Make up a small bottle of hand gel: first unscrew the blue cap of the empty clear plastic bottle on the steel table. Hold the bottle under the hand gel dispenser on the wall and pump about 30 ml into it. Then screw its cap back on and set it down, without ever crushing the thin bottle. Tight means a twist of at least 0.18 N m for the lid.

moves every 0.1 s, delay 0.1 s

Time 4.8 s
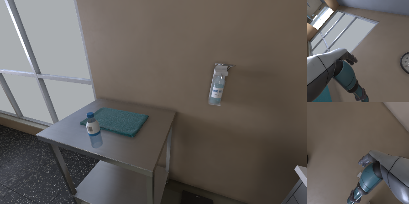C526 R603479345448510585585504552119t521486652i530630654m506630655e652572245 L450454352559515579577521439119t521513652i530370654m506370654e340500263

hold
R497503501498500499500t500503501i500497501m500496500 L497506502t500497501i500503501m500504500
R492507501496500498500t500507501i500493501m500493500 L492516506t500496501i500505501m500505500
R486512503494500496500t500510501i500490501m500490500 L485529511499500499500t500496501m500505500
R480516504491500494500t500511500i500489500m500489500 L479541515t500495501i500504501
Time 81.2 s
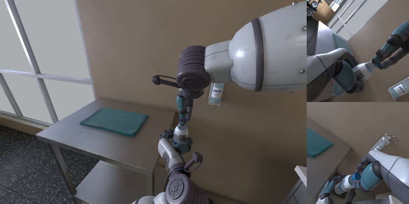C526 R530572363502600502533498594021t521535653i530579654m505574654e615490276 L527597364555518581583500444053t521480653i530407654m505405654e438660273

hold
hold
hold
R500500500501505500500
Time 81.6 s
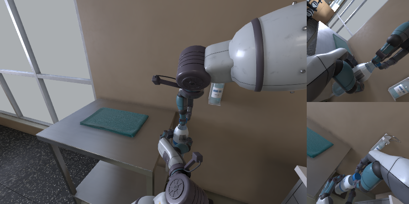C526 R530572363502600502533498594021t521535653i530579654m505574654e615490276 L527597364555518581583500444053t521480653i530407654m505405654e438660273

R500500500501511500500e488493505
R499500500500513499500
R499499500500513499500t505524493i499484495m501491496
R500500500500513500500t507527491i499482493m501490495
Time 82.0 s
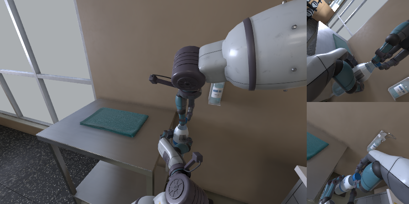C526 R530572363502600502544497590021t519535652i530579654m505574655e611488277 L528597364555518581583500444053t521480653i530407654m505405655e438660273

R501500500500512500500t508530490i499480493m501488495
R501500500500509499500t509532489i499479492m501487494
R500499500500506499500e491495503
R500499500500505500500t510532489 Lt503481497
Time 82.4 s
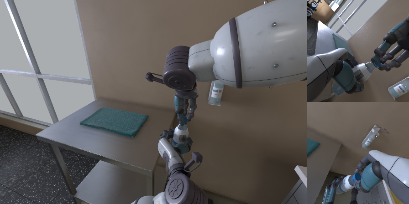C526 R530573363502600502558497581020t517535652i531577654m505574655e606487280 L528597364556518581582500443053t521479653i530407654m505405655e437660273

R500499500500505500500
R501500500500505500500
R501500500500505499500t512532489
hold
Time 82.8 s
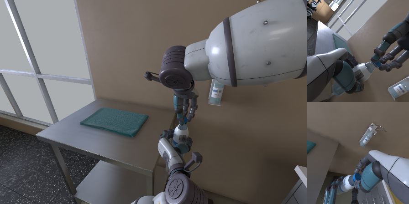C526 R530572363502600502564497577020t517535652i532577654m505574654e605486281 L528596364556518581582500443053t521479653i530407654m506405655e437660273

R500500500500500500500 L500500500500500500500
hold
Rt513533488
hold
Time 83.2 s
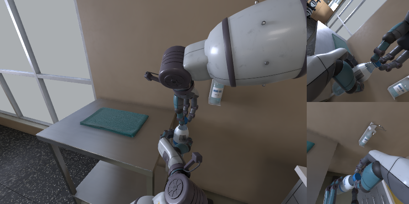C526 R530573363503600502564497576020t518535652i532577654m505574654e604486281 L528597364556518581582501443053t521479653i530407654m506405655e437660273

L499500500
Rt512530490i498481493m501488495
Rt506515496i498491497m501494497
Rt499500500i499500500m500501500
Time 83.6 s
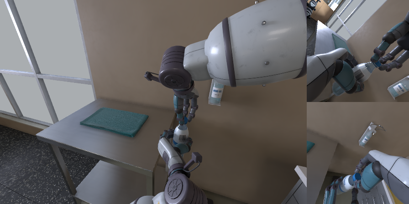C527 R530573363503600502564497576019t518535652i532577654m505574654e604486281 L528597364556518581582500443053t521479653i530407654m506405655e437660273

Rt500499500i500501500
Lt504481497i499512498
Rt502500500i500501500m500501500
Rt501500500i500501500
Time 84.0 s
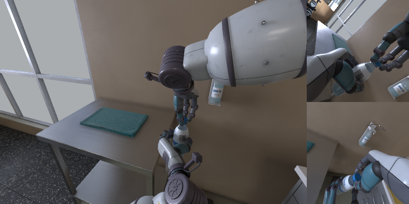C526 R530573363502600502565497576024t517533653i532579654m505575655e604486281 L528597364556518581582501443053t521479653i530407654m506405655e437660273

Rt502496500i500505500m500506500
Rt503492500i499511500m500512500
Rt504488500i498515500m500515500
Rt502489500i498514500m501515500
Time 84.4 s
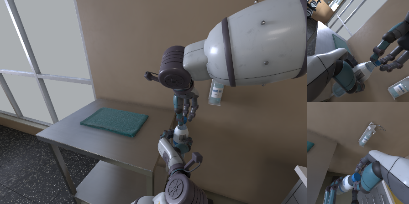C526 R530573363503600502565497576032t519529653i532584654m505581655e604486281 L528597364556518581582500443053t523480653i529407654m505406655e437660273

Rm501510500
Rt500498501i500502501 Lt500481497
hold
Ri500499500
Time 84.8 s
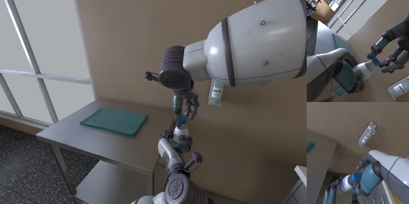C526 R530573363503600502565497576057t521519653i530597655m506596655e604486281 L528597364556518581582500443053t523480653i529407654m505406655e437660273

hold
hold
hold
hold
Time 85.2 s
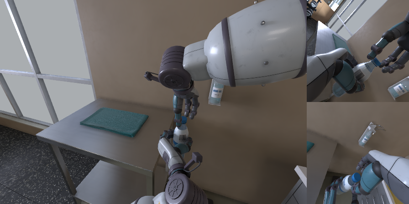C526 R530573363503600502565497576056t521520654i530596654m506596655e604486281 L528597364556518581582500443053t522480653i529407654m505406655e437660273

R500494500
R500486500
R501475498500499499500
R504467496501498498500e502484486
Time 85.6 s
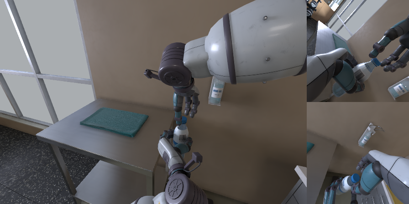C527 R530570363503600502565497576056t521520654i530597654m506596655e604485280 L528597363556518581582500443053t522480653i529407654m505406655e437660273

R511468492502495496500e508483480 L493499501
R519477485504491493500e517486474 L483500504
R525487481505488491500e527499475 L470501509500501500500
R527492480505488490500e534510478 L458500513t500481497m501507498e456494499
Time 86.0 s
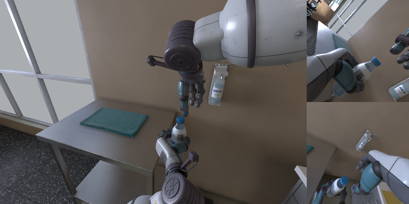C526 R535557360509599506558490581056t521520654i530597654m506596655e608478272 L524597364556518581582500443053t522480653i529407654m505406655e434660273

R528496481504488490500e534512477 L451500516e450491498
R527496481504487490500e535516476 L449500516499501499500e448488496
R526495481505488490500e535518475 L449500515e447486494
R526496481505489490500 L449500515e447483492
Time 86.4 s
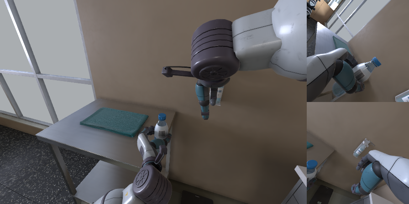C527 R548554352522596516539476589056t521520654i530597654m506596655e623483261 L504597371558518580581499442053t522480653i529407654m506406654e413656272

R522498484503490492500e524509475 L449499515500500500500e447481491
R514498489502493495500e519512483 L448499515500501500500e448478489
R507500495501497497500e511510493 L449502516e449477487
L449501516500500500500e451474486
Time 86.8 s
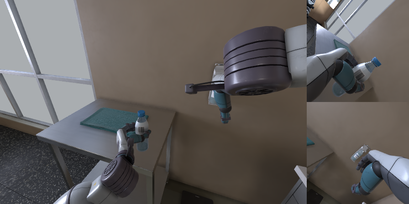C526 R557553345530592526522467592056t521520654i530597654m506596655e634489251 L482596377559518579580499440053t522480653i529407654m506406654e389647268

L448500516e453471483
R500500500500500500500 L448500515500500499500e456470482
L449500514e459470481
L450501514499501500500
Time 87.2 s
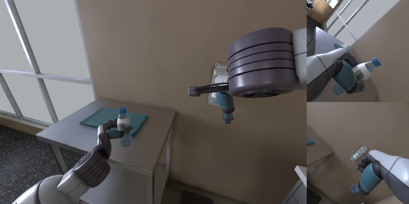C527 R558553345531591527521466592056t521520654i530597654m506596655e636490250 L460596384560517578579498439053t522480653i530407654m506406654e368634261

L449499516e468471480
L449500515e472473479
L449502515500500500500e476475480
L449503515e480478480
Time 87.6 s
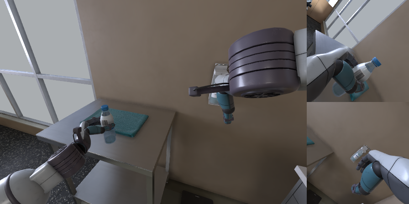C527 R558553345530592526521466592056t521520654i530597654m506596655e636490250 L438596391562518577578498438053t522480653i530407654m506406654e353621252

L455511512500500500500e488487481
R500499500 L466523509500500500500e496499482
L480528506500500499500
L492522503500500499500
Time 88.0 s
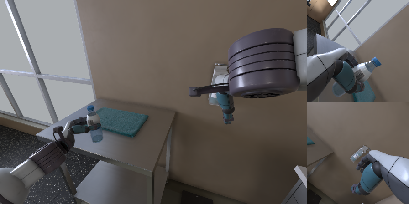C526 R558553345530592526521466592056t521520654i530597654m506596655e636490251 L419602396563518576577497436053t522480653i530407654m506406654e346615244

L499514500
hold
hold
L500500500
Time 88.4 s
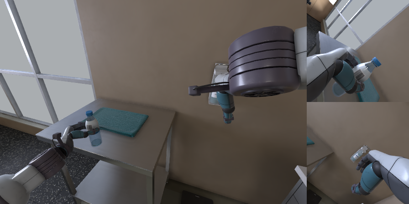C527 R558552345530592526521466592056t521520654i530597654m506596655e635490250 L417608397563517576577497436053t522480653i530407654m506406654e349618241

hold
hold
L500500500t499481497i500511498
L500502500
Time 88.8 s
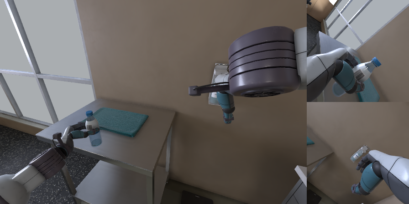C527 R558552345531592526521466592056t521520654i530597654m506596655e636490250 L417608397563517576577497436053t522480653i530407654m506406654e349618241

L500505500
L500506500
L500505500
L500505500
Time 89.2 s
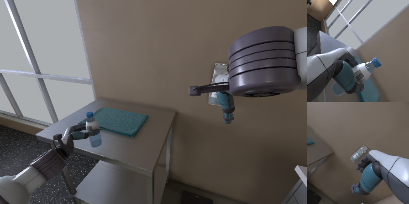C526 R558552345530592526521466592056t521520654i530597654m506596655e635490250 L417610397563517576577497437053t520479653i530407654m506405654e350620240

L500506499
L500500500
hold
Lt501481497
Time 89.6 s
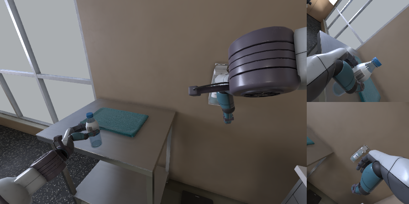C526 R558552345530591526521466592056t521520654i530597654m506596655e635490251 L417610397563517576577497437053t521480653i530407654m506405654e350621240

L501500500
hold
hold
Lt501486498i500508499m500505499
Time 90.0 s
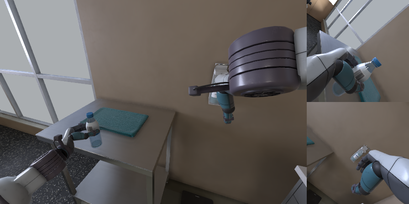C526 R558552345531592526521466592056t521520654i530597654m506596655e635490250 L417610397563517576577497437053t521479653i530407654m506405654e350620240

Lt500495500i500503500m500502500
Lt500501500i500499500m500499500
hold
Li500499500m500499500
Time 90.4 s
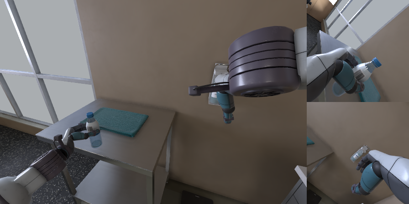C526 R558552345531592526521466592056t521520654i530597654m506596655e635490250 L417610397563517576577497437055t521481653i530406655m506405655e350620240

Lt500500499m500499500
Lt500502500i500497500m500497500
Lt500506500i500493500m500493500
Lt500509501i500487500m500490500
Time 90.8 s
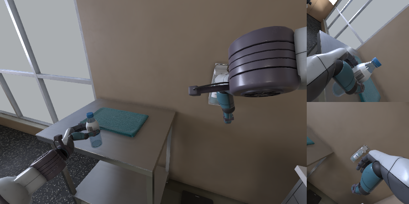C526 R558552345531592526521466592056t521520654i530597654m506596655e635490250 L417610397563517576577497437059t521483653i530404655m506402655e350620240

Lt500510500i500488500m500489500
Lt500510500i500489500m500490500
Lt501510500i500491500m500490500
Li500493500
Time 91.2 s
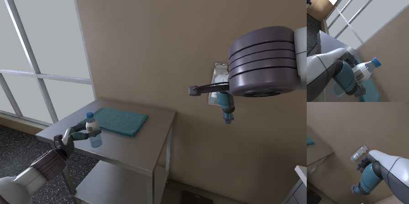C526 R558552345530592526521466592056t521520654i530597654m506596655e635490250 L417610397563517576577497436083t521493653i530391655m506390655e350620240

hold
Lt500501500
hold
hold
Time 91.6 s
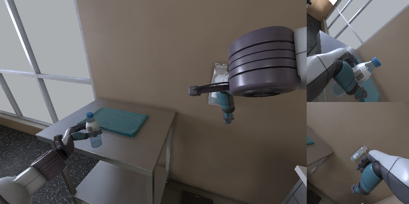C526 R558552345531592526521466592056t521520654i530597654m506596655e635490250 L417610397563517576577497436097t522501653i530384655m506384655e350620240

hold
hold
hold
L499500499
